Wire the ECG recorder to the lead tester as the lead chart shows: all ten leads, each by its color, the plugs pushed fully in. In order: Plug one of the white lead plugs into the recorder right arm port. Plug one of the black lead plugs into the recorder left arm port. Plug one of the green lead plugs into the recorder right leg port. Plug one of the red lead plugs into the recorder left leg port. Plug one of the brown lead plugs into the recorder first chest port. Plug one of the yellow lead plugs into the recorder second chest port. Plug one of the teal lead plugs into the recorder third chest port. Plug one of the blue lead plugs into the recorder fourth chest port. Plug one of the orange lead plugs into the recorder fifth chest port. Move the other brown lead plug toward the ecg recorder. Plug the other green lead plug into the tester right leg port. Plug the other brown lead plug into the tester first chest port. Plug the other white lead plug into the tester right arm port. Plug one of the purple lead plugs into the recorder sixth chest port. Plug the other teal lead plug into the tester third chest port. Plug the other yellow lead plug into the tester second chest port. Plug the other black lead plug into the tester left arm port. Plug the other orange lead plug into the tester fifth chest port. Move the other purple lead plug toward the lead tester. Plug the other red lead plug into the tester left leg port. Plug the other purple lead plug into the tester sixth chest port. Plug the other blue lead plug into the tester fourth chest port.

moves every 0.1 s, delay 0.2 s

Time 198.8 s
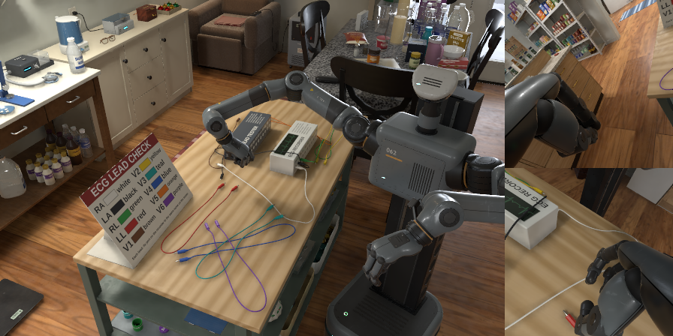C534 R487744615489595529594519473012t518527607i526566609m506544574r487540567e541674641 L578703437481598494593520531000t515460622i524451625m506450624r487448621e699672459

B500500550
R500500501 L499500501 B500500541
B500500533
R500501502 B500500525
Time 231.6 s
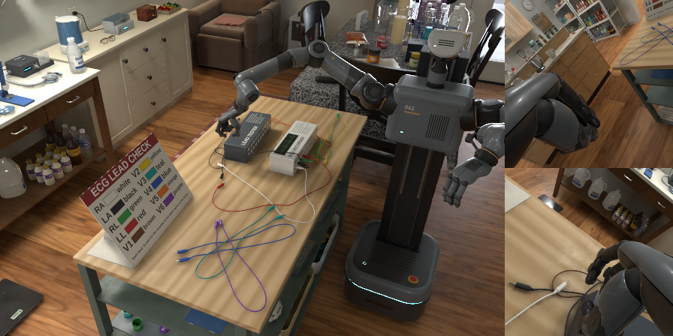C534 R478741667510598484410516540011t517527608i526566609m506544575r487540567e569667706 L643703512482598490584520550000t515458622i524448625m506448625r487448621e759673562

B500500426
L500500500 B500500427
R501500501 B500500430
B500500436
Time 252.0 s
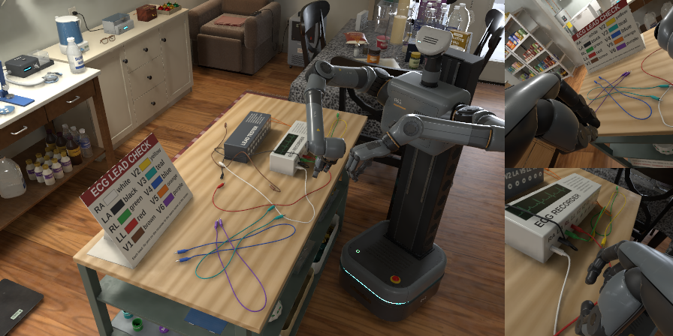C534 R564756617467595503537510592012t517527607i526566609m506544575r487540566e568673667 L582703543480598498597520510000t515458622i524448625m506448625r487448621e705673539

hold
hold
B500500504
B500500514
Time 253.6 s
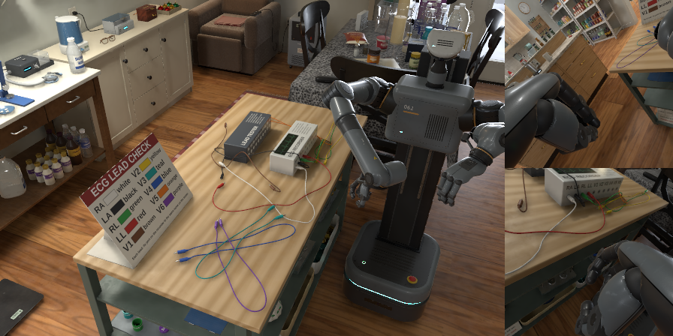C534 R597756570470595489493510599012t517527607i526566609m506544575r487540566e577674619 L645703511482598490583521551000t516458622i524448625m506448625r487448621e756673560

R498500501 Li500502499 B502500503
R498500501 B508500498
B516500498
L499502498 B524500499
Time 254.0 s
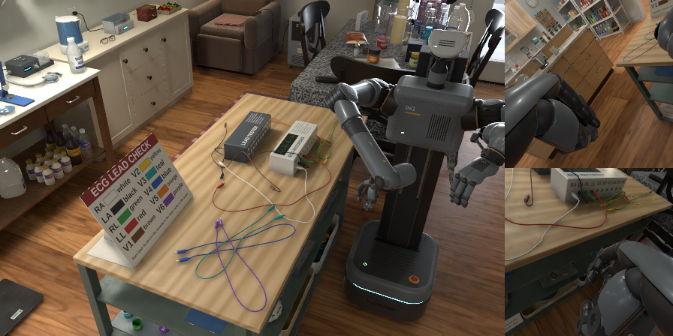C534 R600756567470595487489510599012t517527607i526566609m506544575r487540566e580674613 L651702510483598489581521554000t515458622i524448625m506448625r487448621e762673564

B532500500
B538500500
B544500500
B550500500
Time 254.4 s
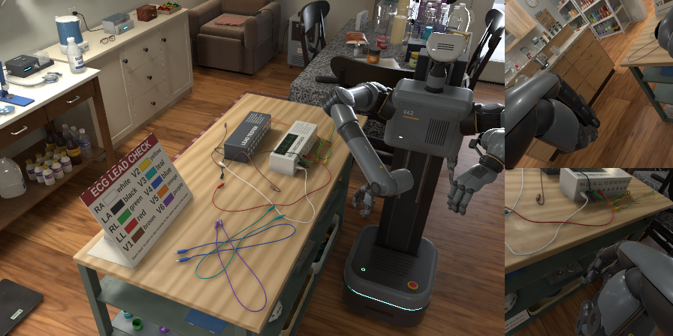C534 R594756557470595487489510599012t517527607i526566609m506544575r487540566e575673605 L645703499483598489581521554000t515458622i524448625m506448625r487448621e757673555

B555500500
L499501498 B559500500
B563500500
B565500500
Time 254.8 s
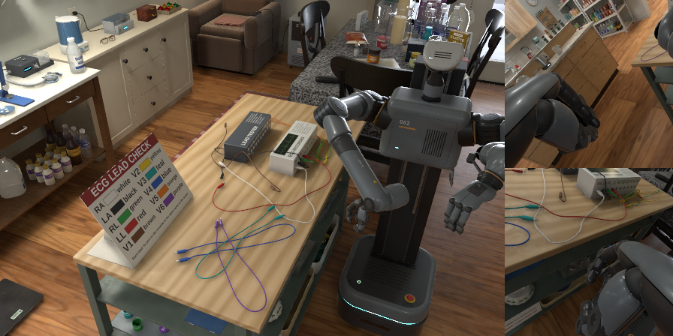C534 R585756536470595487489510599012t517527607i526566609m506544575r487540566e566673585 L636703479483598489581521554000t515458622i524448625m506448625r487448621e748673535

B567500499
B568500499
B568500500
B567500500
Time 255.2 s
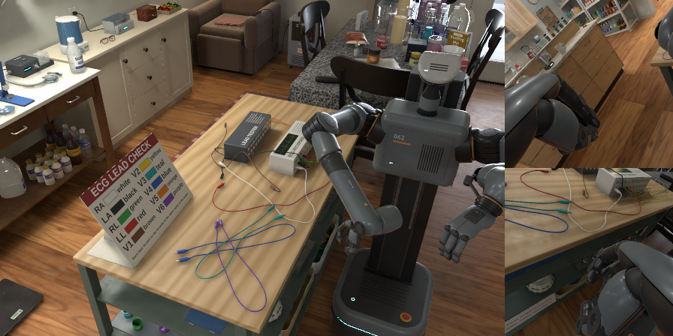C534 R573756510470595487490510599012t517527607i526566609m506544575r487540566e554673560 L623703453483598489582520554000t515458622i524448625m506448625r487448621e736673509

B565500500
B563500499
B559500499
B555500499
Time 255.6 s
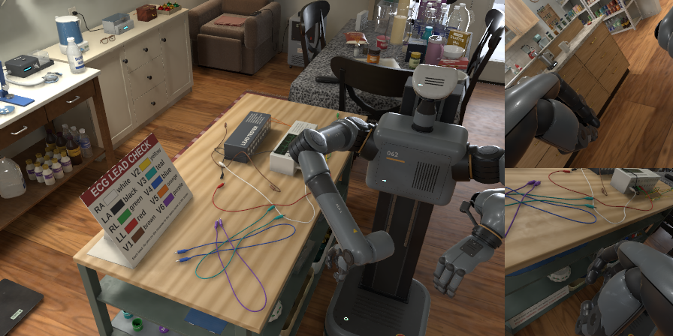C534 R560756484470595488490510599012t517527607i526566609m506544575r487540566e542673533 L611703426483598489582520554000t515458622i524448625m506448625r487448621e723673483

B550500500
B545500500
B538500500
B531500500
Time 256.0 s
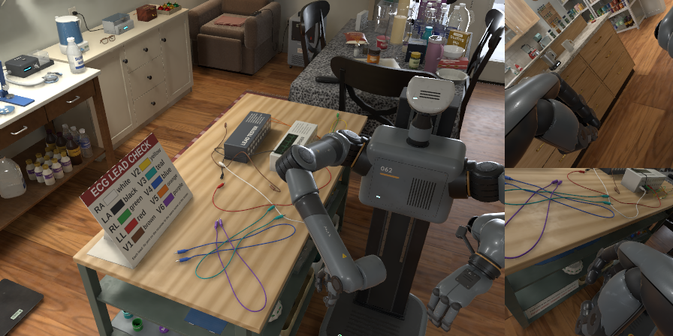C534 R550756463470595488490510599012t517527607i526566609m506544575r487540566e531673511 L601703405483598489582520554000t515458622i524448625m506448625r487448621e713673461

B524500500
B516500500
B508500500
B502500499
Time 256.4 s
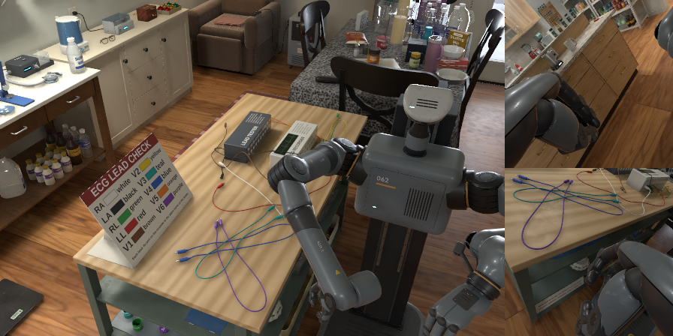C534 R545756452470595488490510599012t517527607i526566609m506544575r487540566e525673498 L595703394483598489582520554000t515458622i524448625m506448625r487448621e707673448

B500500494
B500500486
B500500477
R498501500 B500500470
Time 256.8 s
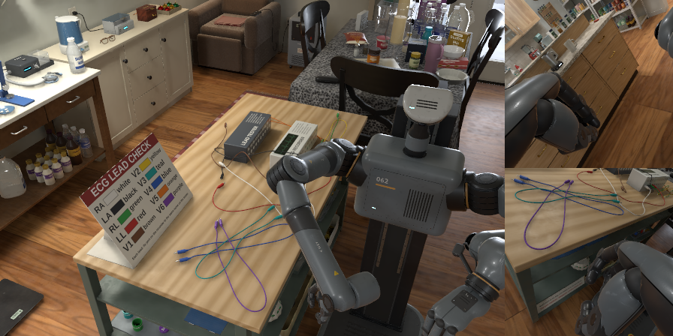C534 R544756451470595488491510599012t517527607i526566609m506544575r487540566e524673497 L594703393483598489582521553000t515458622i524448625m506448625r487448621e705673445

L498500501 B500500464
B500500458
B500500452
L499500500 B500500447
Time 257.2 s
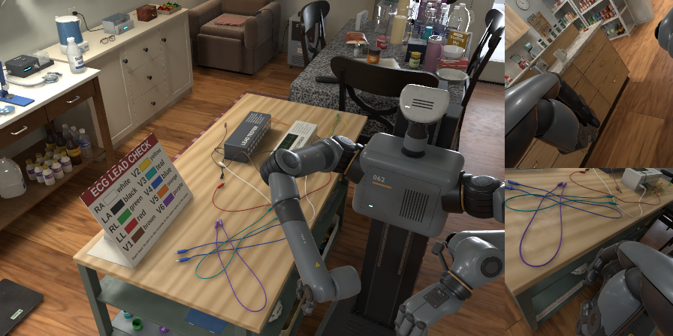C534 R534756460469595491500510600012t517527607i526566609m506544575r487540566e520673506 L579703397482598491587520545000t515458622i524448625m506448625r487448621e697673439

B500500441
R499500501 L499500501 B500500436
B500500431
B500500427
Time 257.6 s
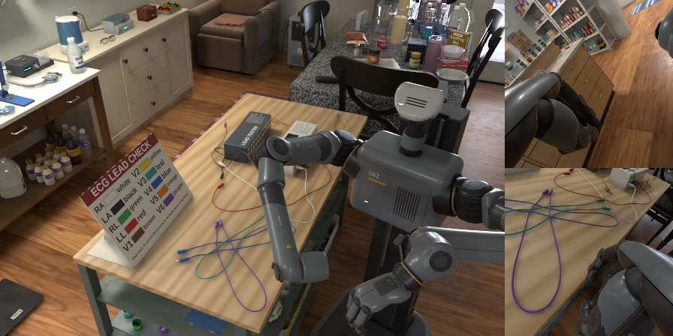C534 R521756476468595496517510598012t517527607i526566609m506544575r487540566e515673524 L554703407480598494593520530000t515458622i524448625m506448625r487448621e678673430

B500500423
B500500421
B500500419
B500500417
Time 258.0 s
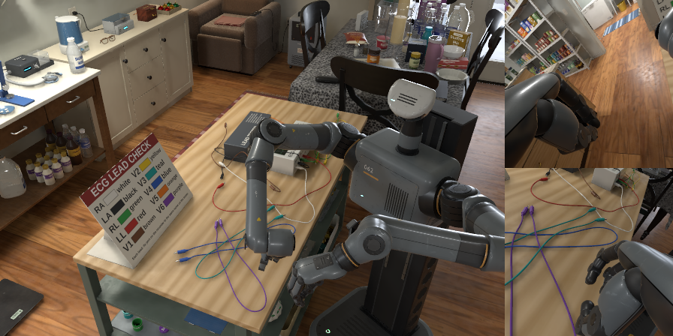C534 R509756499468595502535510593012t517527607i526566609m506544575r487540566e512673549 L529703424480598498597520511000t515458622i524448625m506448625r487448621e652673421

R500499501500501500500 L500499501 B500500415
B500500414
Lt501499500 B500500415
B500500416
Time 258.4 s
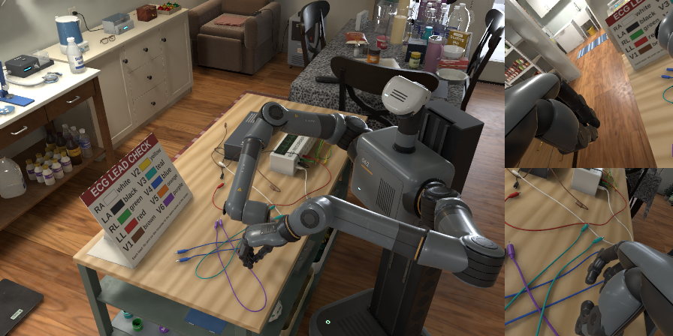C534 R500756534470595511561510579012t517527607i526566609m506544575r487540566e516673577 L498703457480598504597520484000t515458622i524448625m506448625r487448621e620673420

R501500500 B500500418
B500500420
B500500423
B500500427
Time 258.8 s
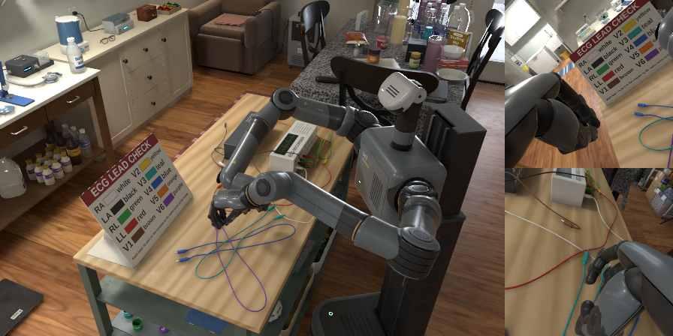C534 R501756566474595519578510561012t517527607i526566609m506544575r487540566e528673605 L480703492482598509590520460000t516458622i524448625m506448625r487448621e588673426

B500500431
B500500435
L500500499 B500500440
R500500499 B500500446
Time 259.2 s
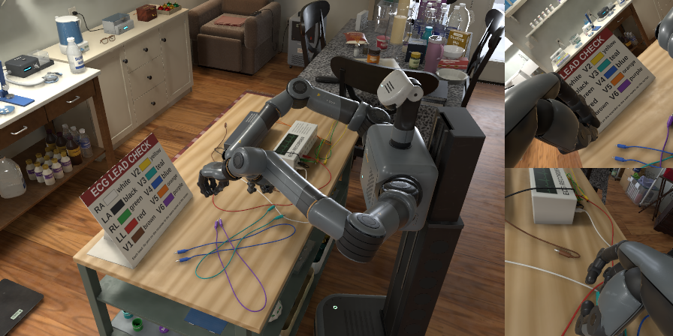C534 R507756590478595523589510545012t517527607i526566609m506544575r487540566e543673625 L472703522484598512580520444000t516458622i524448625m506448625r487448621e562673438

L501500499 B500500452
B500500458
B500500464
R500499499500499500500 L500500499 B500500471
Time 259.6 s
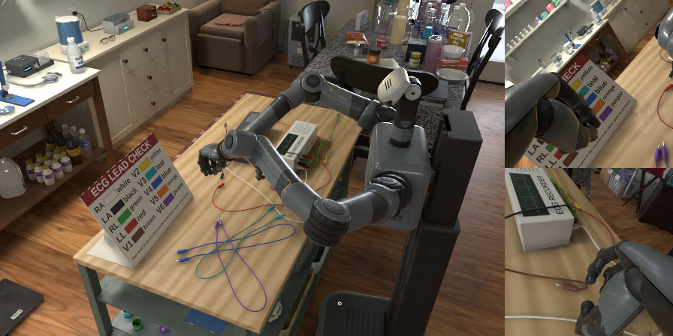C534 R517756612482595527596510528012t517527607i526566609m506544575r487540566e557674639 L470703551486598515568520430000t516458622i524448625m506448625r487448621e544673450

B500500478
B500500485
R500500499 L500500498 B500500492
hold
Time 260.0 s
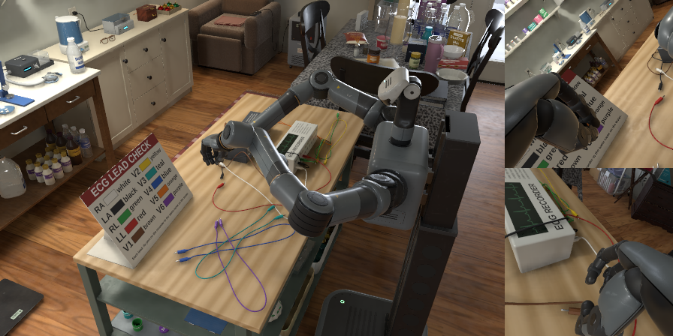C534 R523756620484595528597510521012t517527607i526566609m506544575r487540566e566673645 L471703564487598516562520425000t516458622i524448625m506448625r487448621e536673458

hold
hold
R500500500
hold
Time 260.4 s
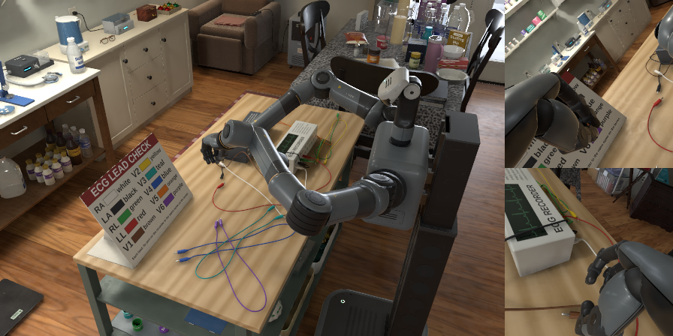C534 R523756621485595528598510520012t517527607i526566609m506544575r487540566e567673645 L471703565487598516562520424000t516458622i524448625m506448625r487448621e535673460

hold
R499515496500499500500
R497530492500498500500
R496536491500498500500
R496532492500498501500
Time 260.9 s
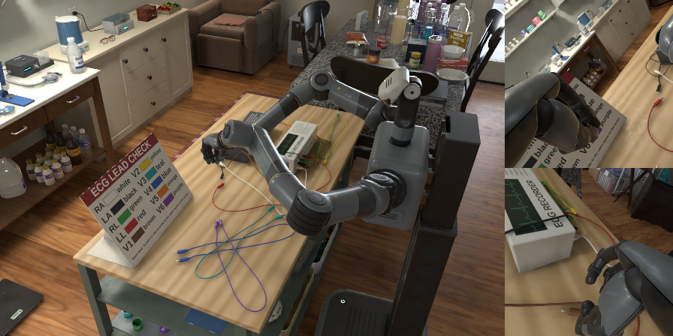C534 R523761620485595528597510521012t517527607i526566609m506544575r487540566e566675645 L471703565487598516562521424000t516458622i524448625m506448625r487448621e535673460

R498520495
hold
hold
hold
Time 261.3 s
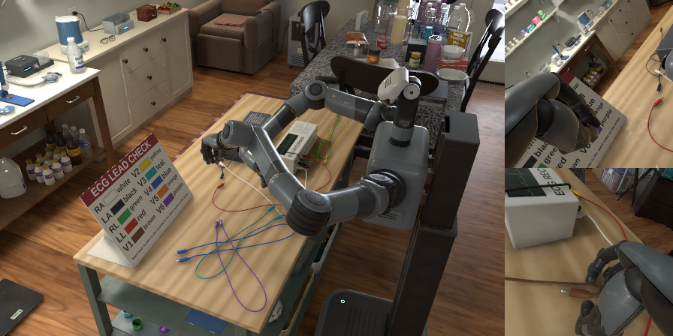C534 R521772617484594528597510523012t517527607i526566609m506544575r487540566e562683641 L471703565487598516562520424000t516458622i524448625m506448625r487448621e535673460

R500500500
R501502501
R503503502
R504503502 Li500502499
R504503502
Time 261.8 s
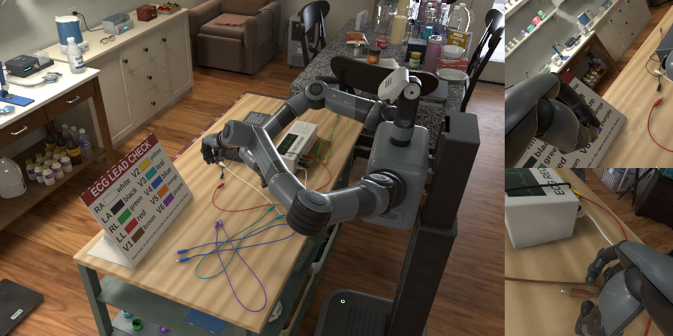C534 R521772617483595528597510523012t517527607i526566609m506544575r487540566e562683641 L471703565487598516562520424000t516458622i524448625m506448625r487448621e535673460

R504504502
R502505501
R501506500
R500506500
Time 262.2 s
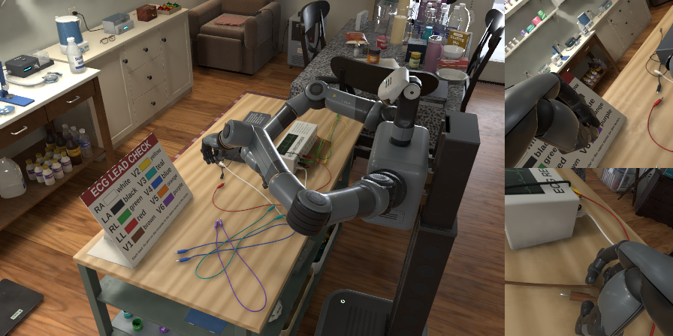C534 R523773618483594528597510523012t517527607i526566609m506544575r487540566e563683642 L471703565487598516562520424000t516458622i524448625m506448625r487448621e535673460

R500506500
R500505500499500500500
R500505500
R500505500
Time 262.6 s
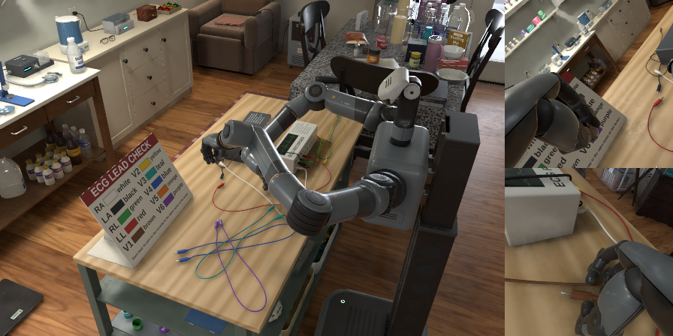C534 R523776618483595528597510523012t517527607i526566609m506544575r487540566e562685642 L471703565487598516562520424000t516458622i524448625m506448625r487448621e535673460

R500506500
R500499500
hold
hold
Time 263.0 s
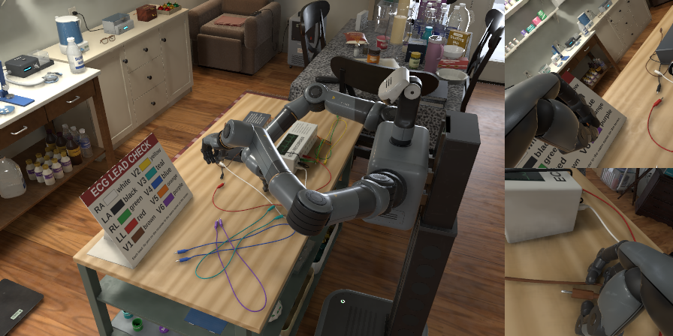C534 R523778618483595528597510523011t517527607i526565608m506544575r487540566e562686642 L471703565487598516562521424000t516458622i524448625m506448625r487448621e535673460

hold
hold
hold
Rt500504500i499495500
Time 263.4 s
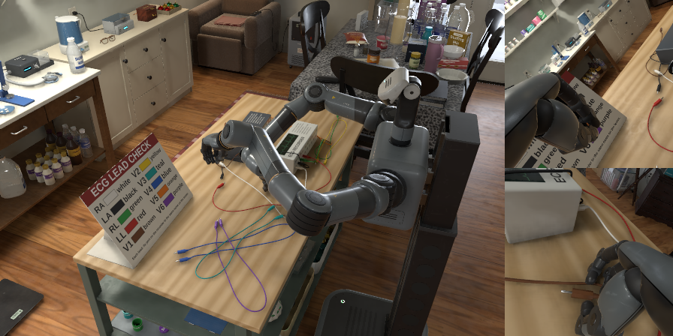C534 R523777618483595527597510523011t517527607i526566609m506544575r487540566e562685642 L471703565487598516562520424000t516458622i524448625m506448625r487448621e535674460

R500500500501500500500
hold
Rt500502500i499495500
Ri500495500
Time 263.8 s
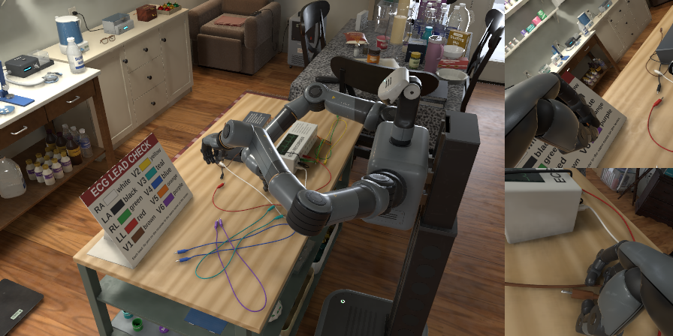C534 R523777618483595528597510523007t517529607i525562609m506544575r487540566e562685642 L471703565487598516562520424000t516458622i524448625m506448625r487448621e535673460

Rt500502500i500495500
Rt500503500i500495500
R500501500t500499500i500495500
Ri500495500
